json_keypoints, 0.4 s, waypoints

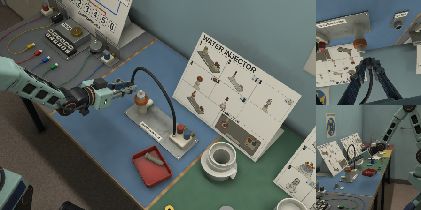R 520 -287 174, 79 -38 -49, 38 92 -9, 21. Base. Camera -175 -672 1149, 55 21 -81, 37 -93 0
{"arm": {"points": [425.2, -241.5, 231.8, 512.3, -305.3, 175.5, 527.7, -267.7, 171.7]}, "base": [0.0, 0.0, 0.000]}

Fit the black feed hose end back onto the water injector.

{"arm": {"points": [419.5, -276.9, 199.5, 526.1, -325.8, 171.9, 533.0, -306.5, 172.2]}, "base": [0.1, -0.1, 0.000]}
